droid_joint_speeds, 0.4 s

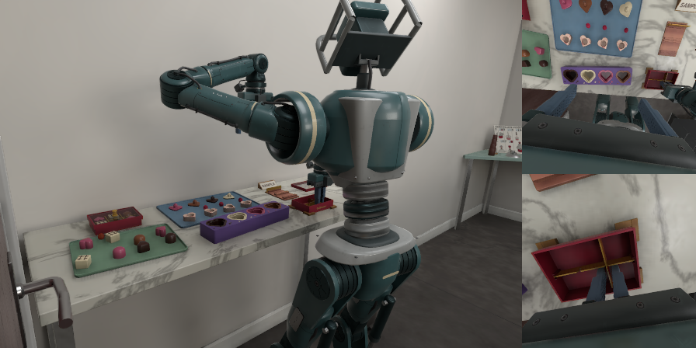R joints 44 42 -66 125 -123 100 65, 325 -141 903, -1 0 -100, 14 -99 0, 13. L joints 110 45 -78 119 116 -105 79, 342 155 1200, 0 0 -100, 0 -100 0, 110. Torso joints 465. Base. Camera -606 690 1331, 83 -50 -25, -51 -86 3

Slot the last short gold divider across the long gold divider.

[0.12, -0.02, 0.08, 0.05, 0.16, 0.13, -0.02, 0.88, 0.00, 0.00, 0.00, 0.00, 0.00, 0.00, 0.00, 0.00, 0.000, 0.000, 0.000, 0.000]
